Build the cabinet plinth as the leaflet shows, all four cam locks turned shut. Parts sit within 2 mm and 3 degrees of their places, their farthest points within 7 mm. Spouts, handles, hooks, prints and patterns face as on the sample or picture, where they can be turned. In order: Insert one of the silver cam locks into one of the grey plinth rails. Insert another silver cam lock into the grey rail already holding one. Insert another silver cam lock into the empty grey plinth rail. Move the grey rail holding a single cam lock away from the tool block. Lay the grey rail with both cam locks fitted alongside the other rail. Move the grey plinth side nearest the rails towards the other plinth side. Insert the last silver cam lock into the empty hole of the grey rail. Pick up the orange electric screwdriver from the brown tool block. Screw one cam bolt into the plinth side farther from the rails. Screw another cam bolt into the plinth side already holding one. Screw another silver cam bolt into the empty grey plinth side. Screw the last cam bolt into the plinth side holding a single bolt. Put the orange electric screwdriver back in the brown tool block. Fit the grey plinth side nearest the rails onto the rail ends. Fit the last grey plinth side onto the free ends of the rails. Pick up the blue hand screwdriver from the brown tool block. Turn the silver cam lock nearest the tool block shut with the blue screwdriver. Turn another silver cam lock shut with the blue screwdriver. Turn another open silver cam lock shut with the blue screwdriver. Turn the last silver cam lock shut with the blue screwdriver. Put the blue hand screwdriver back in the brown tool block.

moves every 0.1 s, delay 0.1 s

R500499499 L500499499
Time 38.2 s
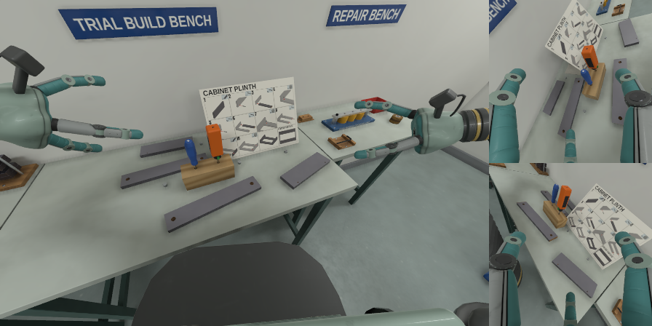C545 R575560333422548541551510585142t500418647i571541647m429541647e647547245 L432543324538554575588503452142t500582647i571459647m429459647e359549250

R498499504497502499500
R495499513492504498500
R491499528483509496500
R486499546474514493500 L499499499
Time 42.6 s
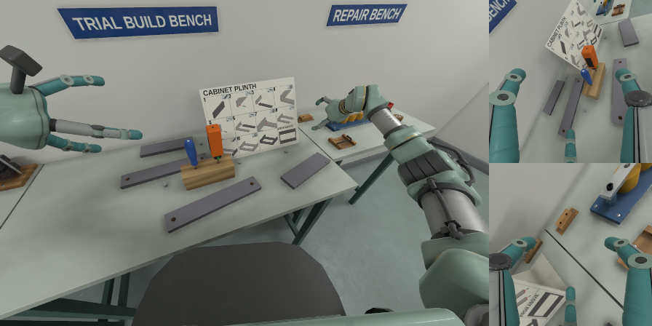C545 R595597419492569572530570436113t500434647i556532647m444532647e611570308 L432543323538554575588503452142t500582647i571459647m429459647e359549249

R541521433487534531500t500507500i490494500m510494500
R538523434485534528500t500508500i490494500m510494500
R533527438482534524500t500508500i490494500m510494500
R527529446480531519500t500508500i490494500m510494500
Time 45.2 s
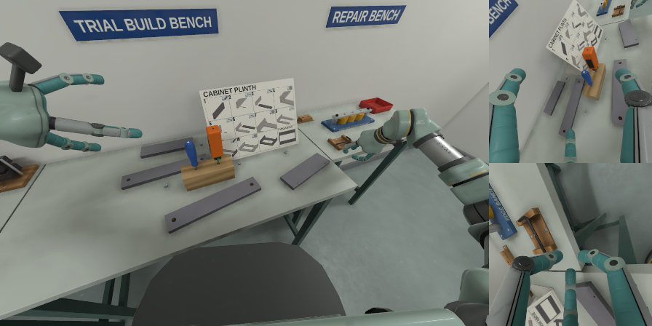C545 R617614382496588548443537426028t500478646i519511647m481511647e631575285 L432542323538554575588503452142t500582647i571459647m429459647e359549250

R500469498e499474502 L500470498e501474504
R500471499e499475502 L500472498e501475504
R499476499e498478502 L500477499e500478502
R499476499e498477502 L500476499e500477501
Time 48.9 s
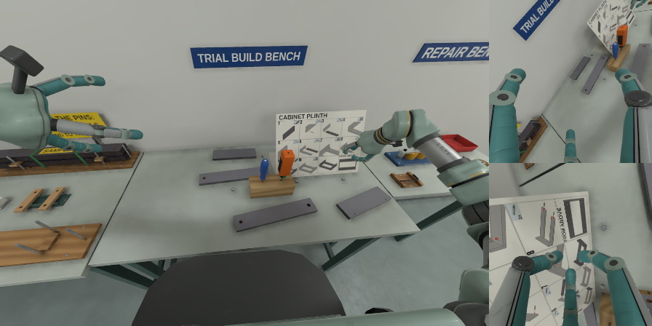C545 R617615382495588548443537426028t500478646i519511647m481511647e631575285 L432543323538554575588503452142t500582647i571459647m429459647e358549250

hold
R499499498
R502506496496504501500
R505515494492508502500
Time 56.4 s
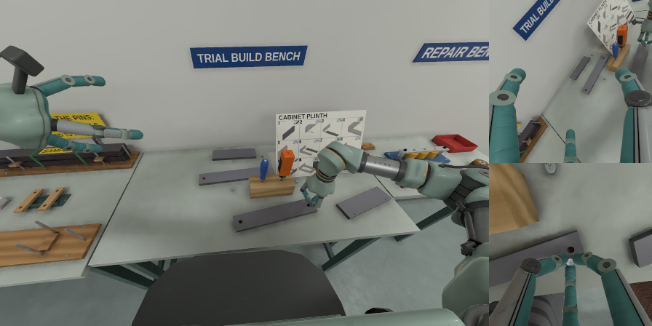C545 R569640338500600500582500443010t500487646i511506646m489506646e625569296 L432543323538554575588503452142t500582647i571459647m429459647e359549250

hold
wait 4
R501500499
hold
hold
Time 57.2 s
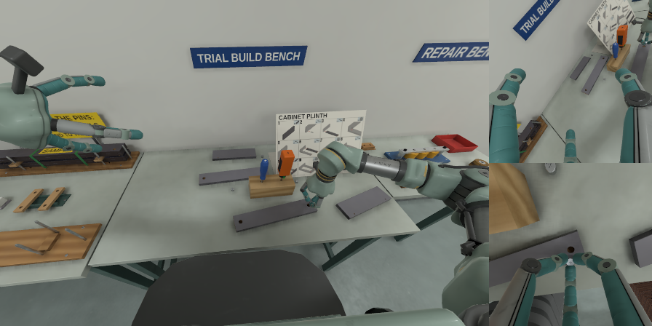C545 R569640338500600500582500443010t500487646i511506646m489506646e625569296 L432543323538554575588503452142t500582647i571459647m429459647e359549250

hold
hold
R501504501500498500500
R502508503500496500500
R502511503
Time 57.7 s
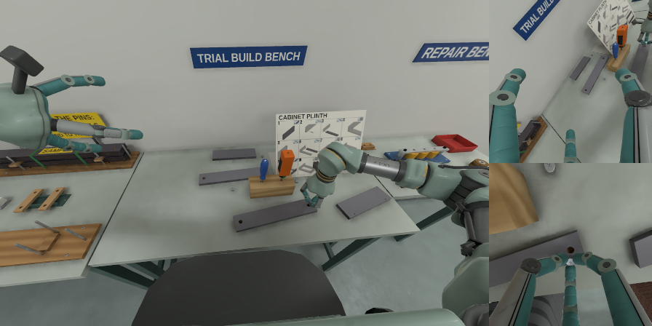C545 R569641338500600500582500443010t500487646i511506646m489506646e625569296 L432543323538554575588503452142t500582647i571459647m429459647e359549250

R501509502
R501508500
R500507500501499500500
R500507499
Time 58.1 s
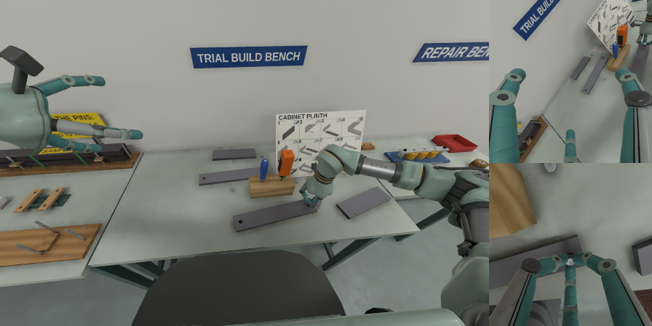C545 R569644339500600500584500446010t500487646i511506646m489506646e624571297 L432543323538554575588503452142t500582647i571459647m429459647e359549250

R500506499
hold
hold
hold
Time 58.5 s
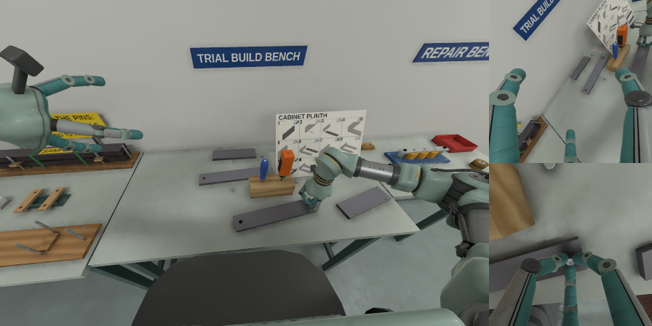C545 R569646339500600500584500446009t500487646i511506646m489506646e624572297 L432543323538554575588503452142t500582647i571459647m429459647e359549250

hold
hold
R500494499
R500487499
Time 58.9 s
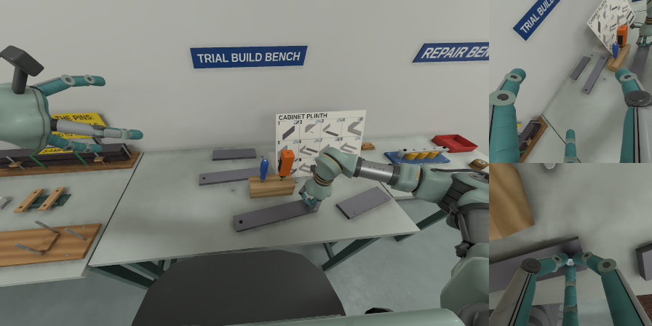C545 R569646339500600500584500446009t500487646i511506646m489506646e624572297 L432543323538554575588503452142t500582647i571459647m429459647e359549250

R500481499m506495497
R501479499499501500500
R500486498
R500495499
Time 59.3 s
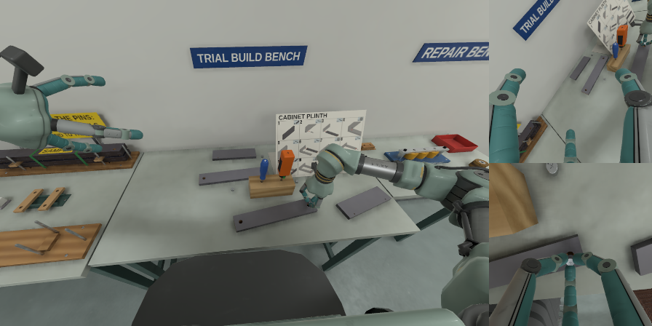C545 R569642339500600500584500446010t500487646i511506646m488506647e624569297 L432543323538554575588503452142t500582647i571459647m429459647e359549250

R500500499
hold
Rt500506497m508496496
hold
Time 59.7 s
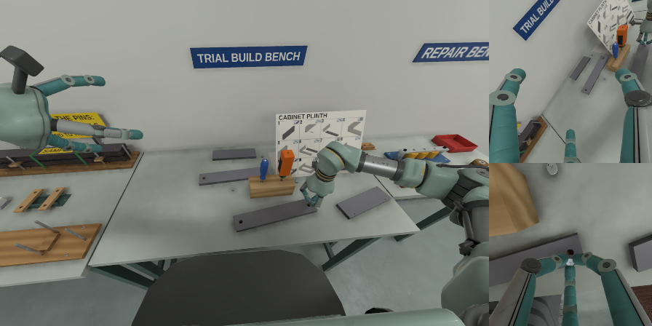C545 R569641339500600499584499446010t500487646i511506646m488506647e624569297 L432543323538554575588503452142t500582647i571459647m429459647e359549250

hold
hold
hold
R501503499501498501500
R500507499501496501500
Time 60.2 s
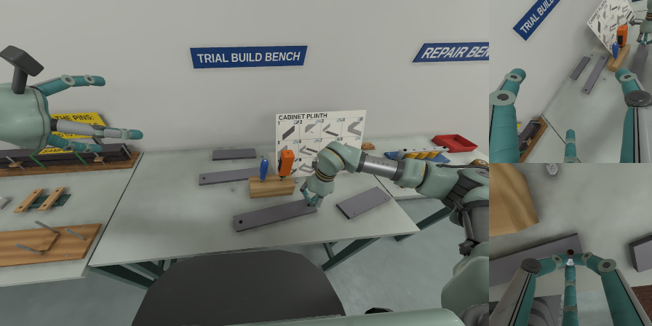C545 R569641339500600500584500446009t500487646i511506646m488506647e624569297 L432543323538554575588503452142t500582647i571459647m429459647e359549250

R501509499
R500508499501497500500
R500507499
R500506499
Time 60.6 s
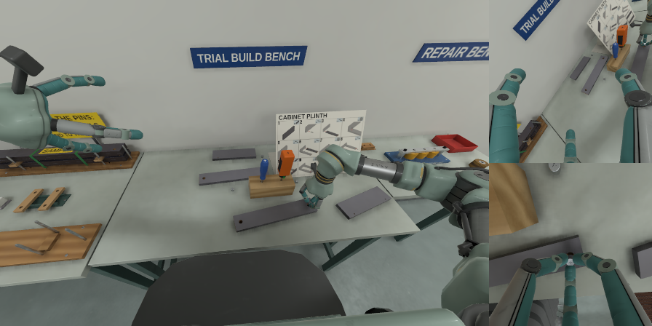C545 R569644339499600500586501449009t500487646i511506646m488506647e624570296 L432543323538554575588503452142t500582647i571459647m429459647e359549250

R501506499
R501506499
hold
hold
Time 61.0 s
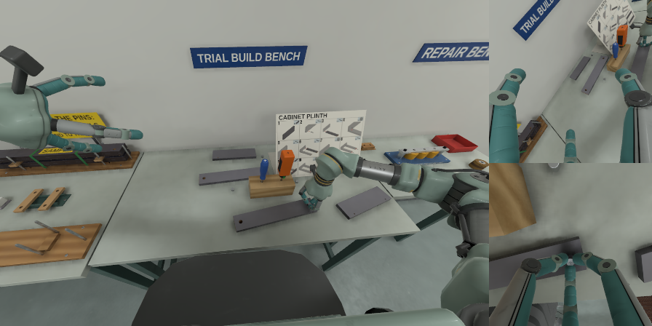C545 R569647339500600501586501449009t500487646i511506646m488506647e624572296 L432543323538554575588503452142t500582647i571459647m429459647e359549250

R500500499
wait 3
Rt500504499i495497498m506497498
Rt500501499i498499499m502499499
Rt500499500i501500500m499500500
Rt500498500i502501500m498501500
Rt500497500i503502500m497502500
hold
